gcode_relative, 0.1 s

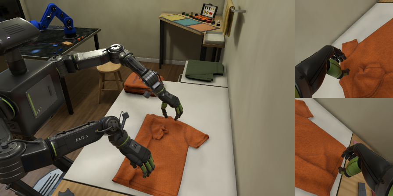R 598 -147 94, 0 -1 -100, 100 -5 0, 35, tips 15 22 124, 21 72 125, 4 72 125, -13 73 122, -28 75 109. L 658 188 89, 6 -1 -100, -99 10 -6, 34, tips 15 -22 124, 21 -71 125, 4 -71 125, -13 -72 122, -27 -74 109. Base. Camera 771 -657 776, -22 80 -56, 97 26 -2

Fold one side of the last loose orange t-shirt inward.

T1 G91 G1 X0.0 Y0.0 Z0.0 A0.0 B0.0 C0.0 S35.5
T2 G91 G1 X0.3 Y-0.3 Z0.2 A0.0 B0.0 C0.0 S33.9
